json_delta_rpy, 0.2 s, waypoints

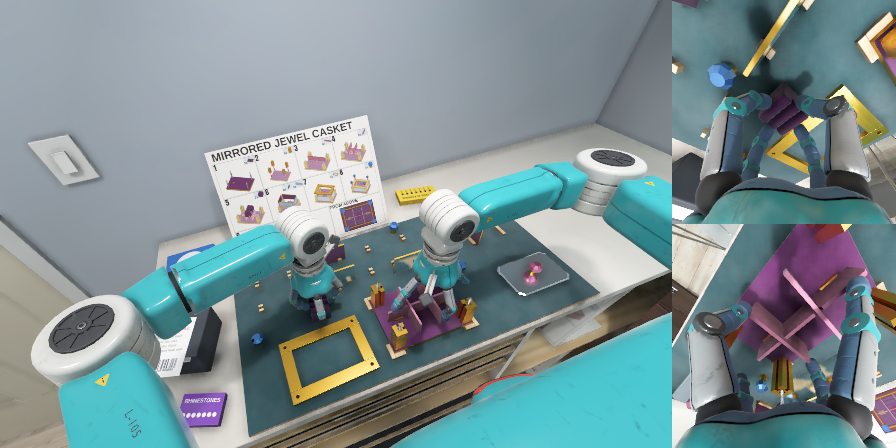R 377 -64 63, 0 1 -100, 100 -1 0, 87, tips 0 -52 123, 81 0 120, 0 49 123, -83 0 119. L 458 155 51, 1 0 -100, -8 -100 0, 38, tips 0 26 124, 27 0 124, 0 -26 124, -26 0 124. Base. Camera 93 191 611, 71 -19 -68, -33 -94 -9

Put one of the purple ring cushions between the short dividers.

{"right": {"position": {"x": 0.2, "y": 0.1, "z": -0.2}, "rotation": {"roll": -0.2, "pitch": 0.0, "yaw": 0.0}, "grip": 0.57, "thumb": {"thumb_x": 0.0, "thumb_y": 13.4, "thumb_z": -0.9}, "index": {"index_x": -0.8, "index_y": 0.0, "index_z": 0.5}, "middle": {"middle_x": 0.0, "middle_y": -19.9, "middle_z": -2.0}, "ring": {"ring_x": -1.6, "ring_y": 0.0, "ring_z": -0.9}}, "left": {"position": {"x": 0.9, "y": 0.0, "z": -0.5}, "grip": 0.18, "thumb": {"thumb_x": 0.0, "thumb_y": -4.1, "thumb_z": -1.9}, "index": {"index_x": -6.3, "index_y": 0.0, "index_z": -3.0}, "middle": {"middle_x": 0.0, "middle_y": 7.1, "middle_z": -2.5}, "ring": {"ring_x": 5.6, "ring_y": 0.0, "ring_z": -3.2}}, "base": {"forward": 0.2, "left": 0.0, "turn_left": 0.0}}
